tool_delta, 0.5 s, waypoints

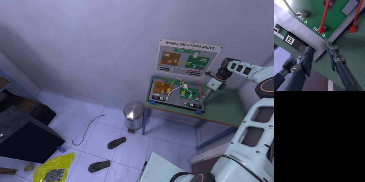R 490 660 466, -12 99 -13, 79 17 59, 32. Base. Camera 740, 0 78 63, 100 0 0

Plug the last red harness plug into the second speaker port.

R502507504511492487500 B500500500
